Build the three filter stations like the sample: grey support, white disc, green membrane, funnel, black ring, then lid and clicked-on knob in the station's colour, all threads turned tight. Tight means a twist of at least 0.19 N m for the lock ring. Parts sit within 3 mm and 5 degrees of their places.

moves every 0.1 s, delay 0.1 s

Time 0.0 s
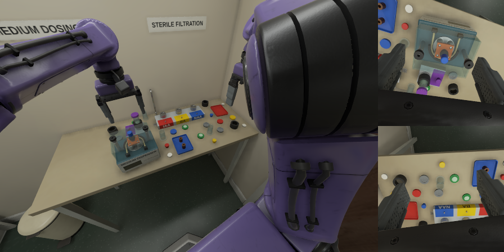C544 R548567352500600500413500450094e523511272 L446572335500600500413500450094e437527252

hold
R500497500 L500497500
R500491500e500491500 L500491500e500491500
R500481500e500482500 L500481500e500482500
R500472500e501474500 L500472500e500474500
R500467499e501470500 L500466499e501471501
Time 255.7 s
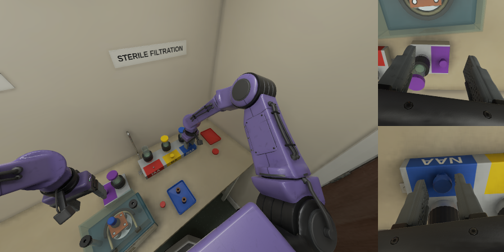C544 R500660371493600507427500431038e543544326 L418620282500600500411500455068e412514216

R559475496497495497500
R569487496497494497500
R573503496496494496500
R572516496497494496500e545507497
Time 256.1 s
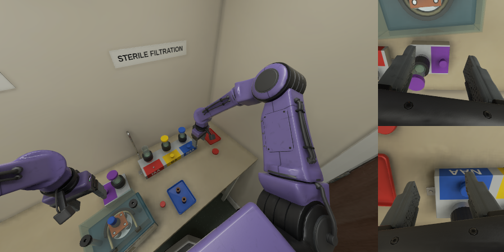C544 R517652370495600505431500428064e555538323 L418620282500600500411500455068e412514216

R566531496497494496500
R558542496497495497500
R544543497498496498500
R530537497
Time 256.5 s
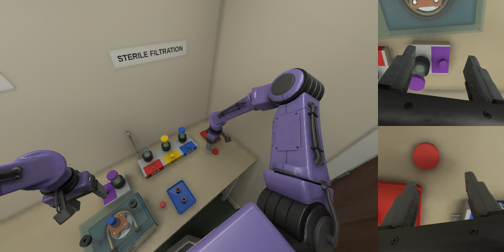C544 R535659369498600501435500424064e568541322 L418620282500600500411500455068e412514216

R516523499500499499500
R507512499
R502504499500500499500
hold
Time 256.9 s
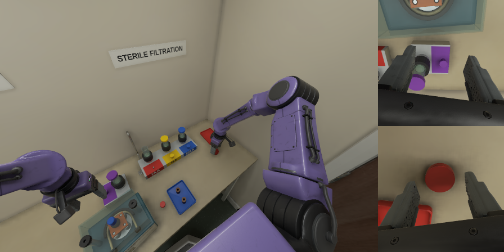C544 R543669368499600500436500423064e570547325 L418620282500600500411500455068e412514215

hold
hold
R501508501
R502514501
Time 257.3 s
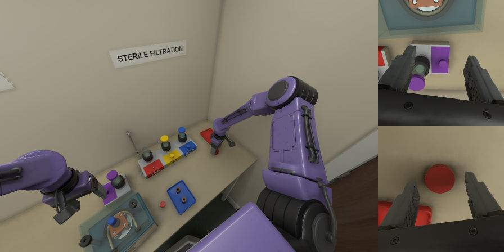C544 R543669368500600500436500423064e570547325 L418620282500600500411500455068e412514216

R502517501
R501515502
hold
R500505500
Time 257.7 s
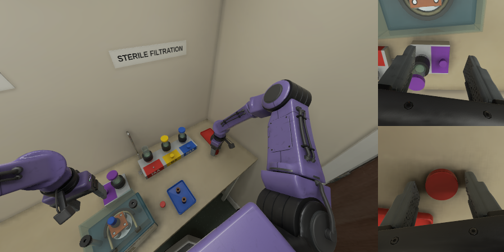C544 R544674369500600500436500423064e569550326 L418620282500600500411500455068e412514216

hold
R500500500500500500474
hold
hold
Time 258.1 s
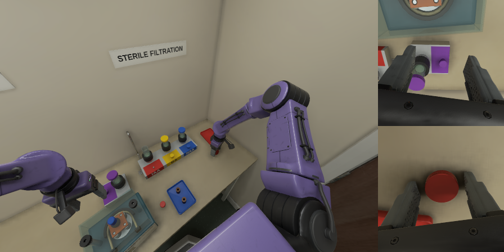C544 R544674369500600500436500423047e568551327 L418620282500600500411500455068e412514216

R500500500
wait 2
R496489499
R490476498
R479459496
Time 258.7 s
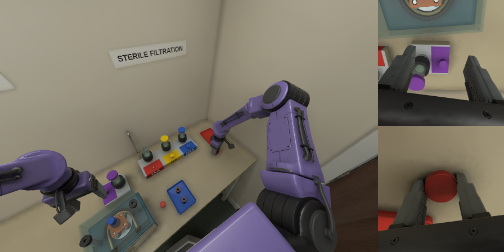C544 R543674369500600500436500423043e568551327 L418620282500600500411500455068e412514216

R468448493
R456445491e486465484
R446448489e480469485
R438456488
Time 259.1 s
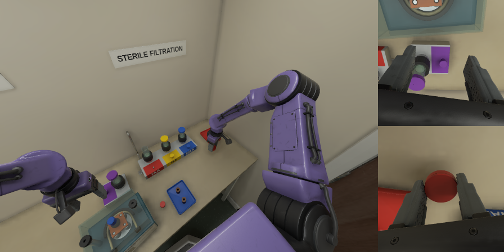C544 R535660368500600500436500423043e566541323 L418620282500600500411500455068e412514216

R433464487
R429469486
R427472486
R427473485
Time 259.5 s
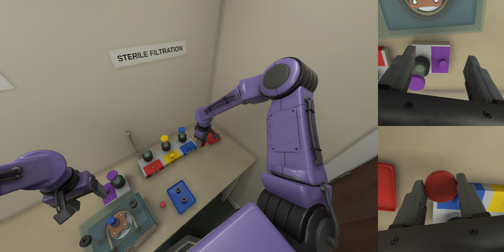C544 R516647364500600500436500423043e556534319 L418620282500600500411500455068e412514216

R427473485e460494494
R427473486e461497493
R427473486e460499493
R426475486e458503492
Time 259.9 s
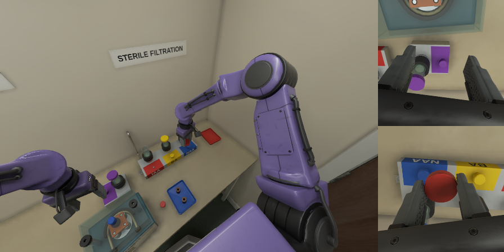C544 R493639360500600500436500423043e543531317 L418620282500600500411500455068e412514216

R425477485
R424481485
R424486485
R423489485
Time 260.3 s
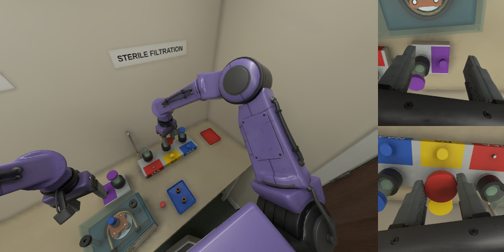C544 R470632356500600500436500423043e529533315 L418620282500600500411500455068e412514216

R425492485
R436493487
R451495490
R471497494
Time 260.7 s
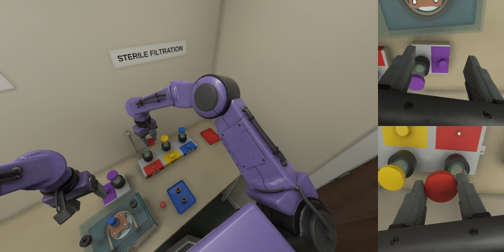C544 R450629352501600500436500423043e513540312 L418620282500600500411500455068e412514216

R486498497
hold
hold
hold
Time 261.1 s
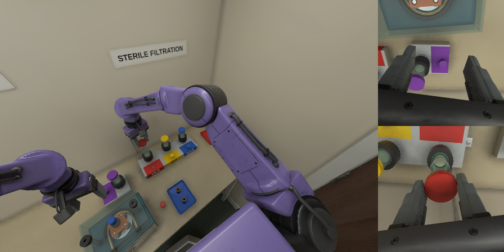C544 R440628350500600500436500423043e508544310 L418620282500600500411500455068e412514216

hold
R501510500
R502520501
R502528501
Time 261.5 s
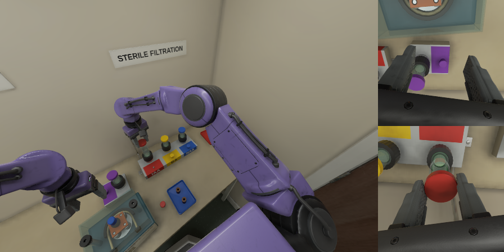C544 R440628350500600500436500423043e508544310 L418620282500600500411500455068e412514216

R502529501
R501524500
R500519500
R500513499
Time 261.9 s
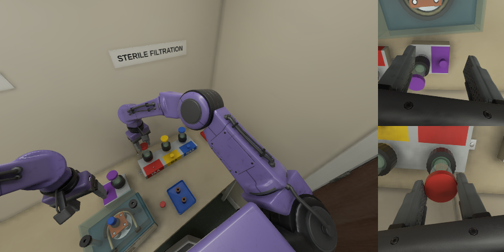C544 R440636350500600500436500423043e507547311 L418620282500600500411500455068e412514216

R500508500
R500505500
hold
R500501500
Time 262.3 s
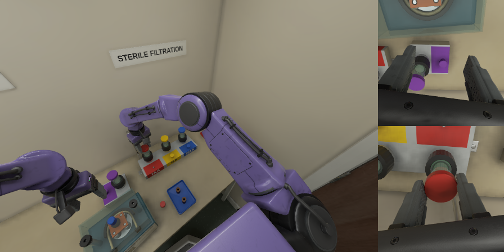C544 R441640350500600500436500423043e506549312 L418620282500600500411500455068e412514216

hold
hold
R500500500500500500513
hold
hold
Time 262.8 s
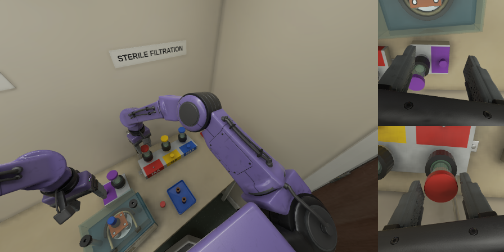C544 R440640350500600500436500423051e506549312 L418620282500600500411500455068e412514216

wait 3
R502489496500498500500
R505479490500495500500
R513472475501489501500e521464494
R520475459501482502490
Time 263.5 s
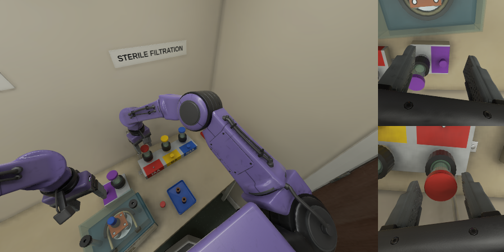C544 R441638349500600500438500422056e507547311 L418620282500600500411500455068e412514216

R526488447501476502500
R529504441501473502500
R530520439501472502500
R530530439501473502500
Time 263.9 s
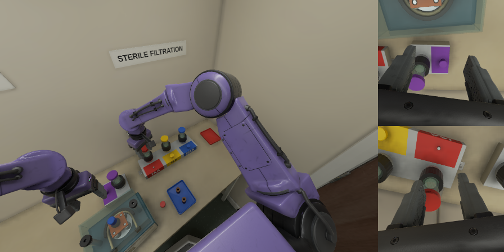C544 R447633336497600501455500411046e515534309 L418620282500600500411500455068e412514216

R530535439500472503500
R530537439500473503500
R530538439499472503500e498496494
R530539439500473502500e490499491
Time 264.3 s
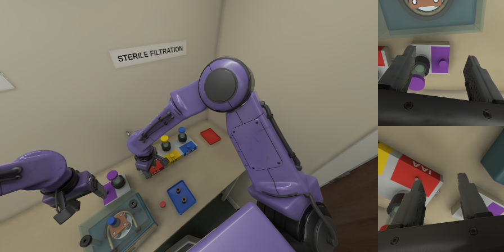C544 R456643317494600501483500401046e518529305 L418620282500600500411500455068e412514216

R529544442499474502500e480505488
R526548446499476502500e469509482
R521545458499482502500e466513481
R514538471499487501500e469514484
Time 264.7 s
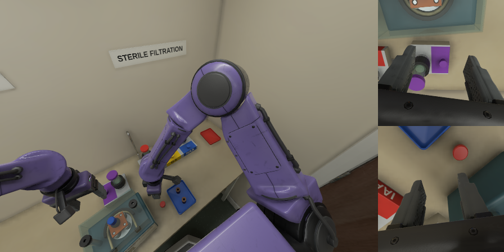C544 R465656299492600499511500401046e513529302 L418620282500600500411500455068e412514216

R508524485e479511490
Re489506495
hold
hold
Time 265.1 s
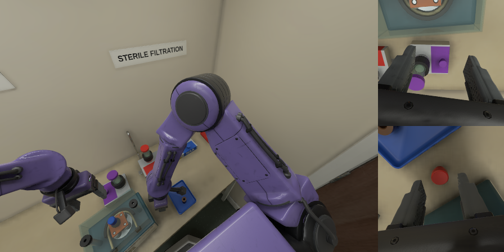C544 R469666292491600498522500403046e505533298 L418620282500600500411500455068e412514216

hold
hold
R500508501
R500516501
R500519501
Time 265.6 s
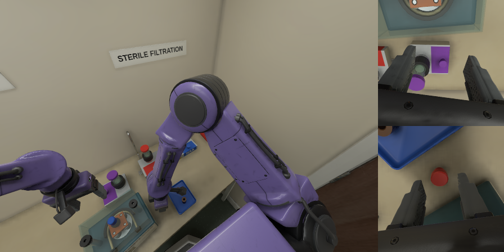C544 R469666292491600498523500403046e505534297 L418620282500600500411500455068e412514216

R500516501
R500510500
Re497504501
hold
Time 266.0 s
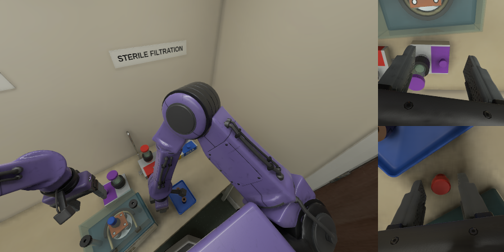C544 R469671292491600498523500403046e501537297 L418620282500600500411500455068e412514216

R500501500500500501469
R500500500
hold
hold
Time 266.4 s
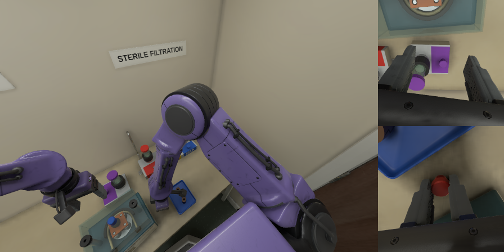C544 R469672292490600498522500403024e501538297 L418620282500600500411500455068e412514216

hold
hold
R497483508500505500500
R493465517500510500500
R488448528500516500500
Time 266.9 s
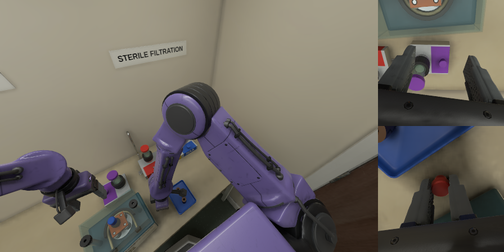C544 R468670293490599498521500402024e501537297 L418620282500600500411500455068e412514216

R485443536500521500500
R483452541500525500500
R481466544500527499500
R480481544500527499500
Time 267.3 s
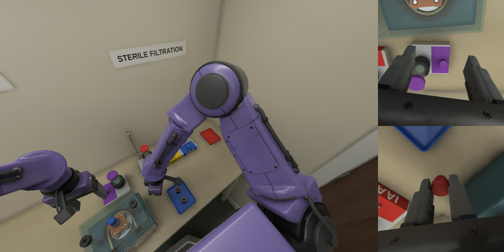C544 R464654304490599500499500400024e514530303 L418620282500600500411500455068e412514216

R480492545500527500500e501510511
R480497545500527500500
R481500546500528500500
R481500546500528500500
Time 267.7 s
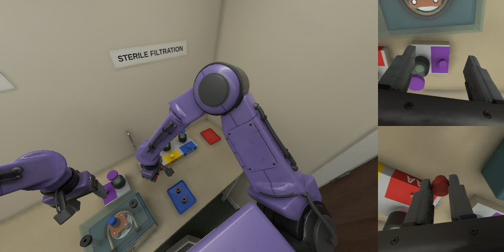C544 R458651318491600503470500405024e516531306 L418620282500600500411500455068e412514216

R481500545500527500500
R483502541501525501500
R485503535501521501500
R490503524501514501500
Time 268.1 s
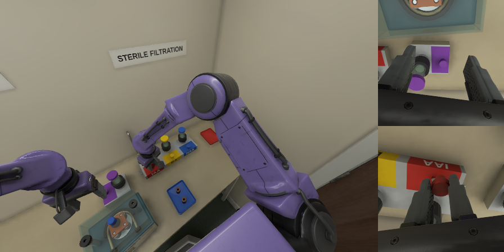C544 R452651331492600505444500417024e513536308 L418620282500600500411500455068e412514216

hold
R498500505500503500500
hold
hold
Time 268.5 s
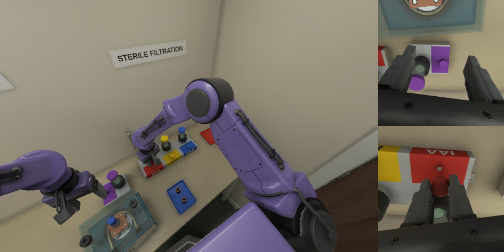C544 R450652336492599506437500423024e510539309 L418620282500600500411500455068e412514216

hold
R501509500
R502518501
R502525501
R501526501
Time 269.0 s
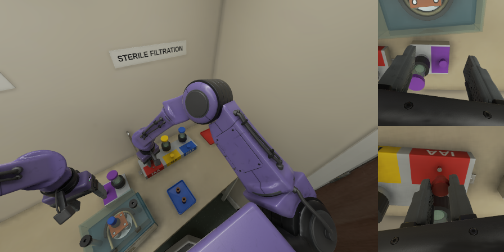C544 R450654336493600506437500423024e510540309 L418620282500600500411500455068e412514216

R500522500
R500517500
R500511500
R500507500
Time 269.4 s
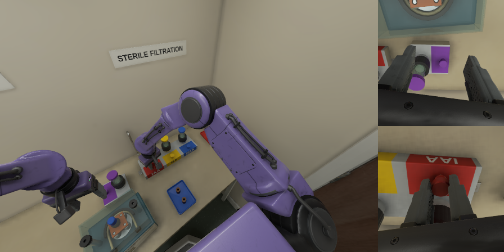C544 R451661336492600506437500423024e507545310 L418620282500600500411500455068e412514216

R500504500
hold
hold
hold
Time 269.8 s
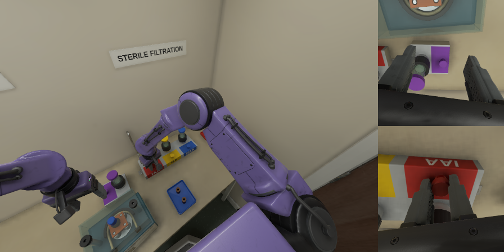C544 R450663336492600506437500423024e507546311 L418620282500600500411500455068e412514216

R501505500
R501510500
R501514500
R501517500
R501518500
R501518499
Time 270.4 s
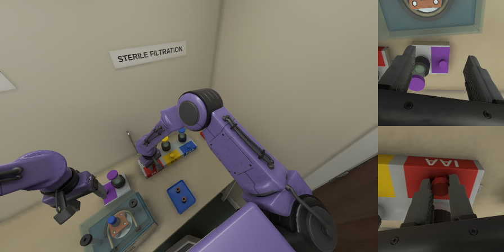C544 R450663337492599507437500423024e506547312 L418620282500600500411500455068e412514217

hold
hold
hold
hold
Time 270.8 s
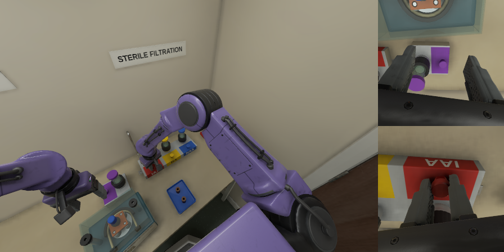C544 R450664337491599507437500423024e505547312 L417620282500600500411500455068e411514217

R501507499
R501500499
R501499499
hold
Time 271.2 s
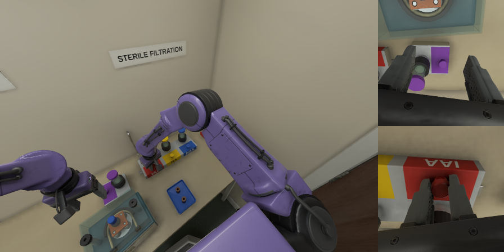C544 R450664337491599507437500423024e506547311 L418620282500600500411500455068e412514216

R501498499
hold
hold
hold
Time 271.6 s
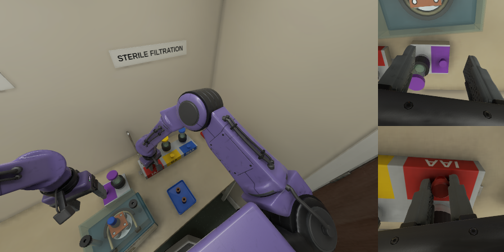C544 R450664336492599506437500423024e506546310 L418620282500600500411500455068e412514215

R500500500
hold
R500500500501500500500
hold
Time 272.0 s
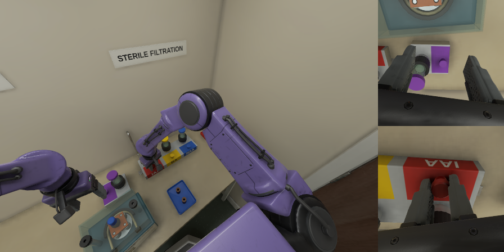C544 R450664336492600506437499423024e507547311 L418620282500600500411500455068e412514216

R500500500500500500500
hold
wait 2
R500500500500500500514
hold
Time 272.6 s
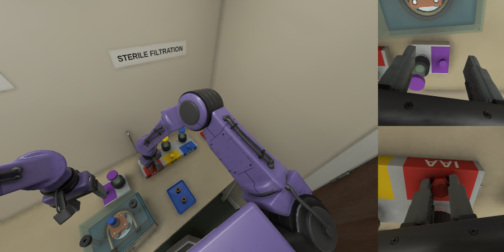C544 R450664336492599506437499423024e507547311 L418620282500600500411500455068e412514216

hold
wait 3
R503487498500500499500
R507473495
R516455489499500498500
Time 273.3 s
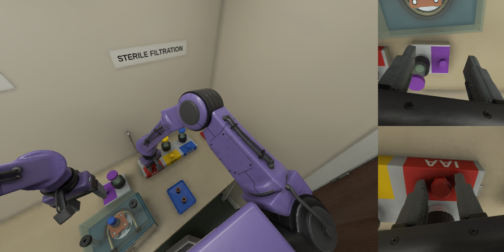C544 R450663336492600506437499423038e507546311 L418620282500600500411500455068e412514216

R525444481498500497500
R532437476498500496500
R536435473497500496500
R538434471497500495500
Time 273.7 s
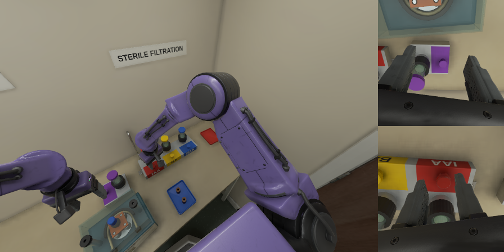C544 R456648332494600505437500423038e514534307 L418620282500600500411500455068e412514216

R537436472496500495500
R532446476e543467480
R524459481497500497500
R515475488
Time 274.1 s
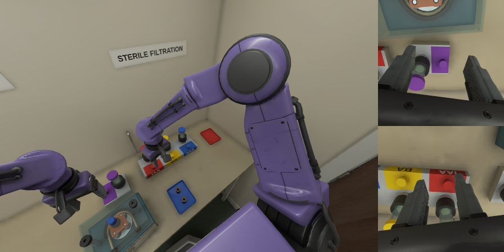C544 R466631325498600502437500423038e528519299 L418620282500600500411500455068e412514216

hold
R503496498
hold
hold
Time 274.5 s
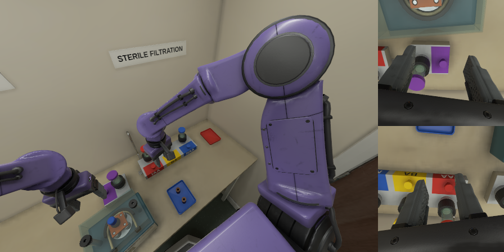C544 R471623321499600500437500423038e533516297 L418620282500600500411500455068e412514216

hold
hold
hold
hold
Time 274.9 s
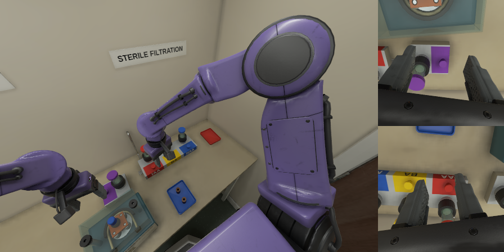C544 R471623321500600500437500423038e533516297 L418620282500600500411500455068e412514216

hold
hold
hold
hold
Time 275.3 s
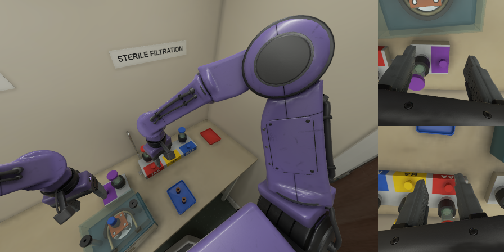C544 R471623321500600500437500423038e533516297 L418620282500600500411500455068e412514216

hold
hold
hold
hold
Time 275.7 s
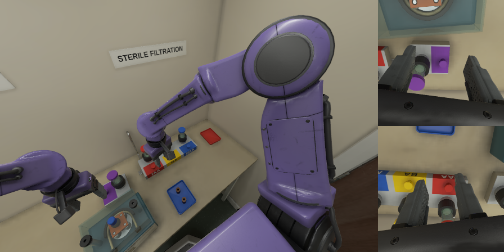C544 R471623321500600500437500423038e533516297 L418620282500600500411500455068e412514216

done
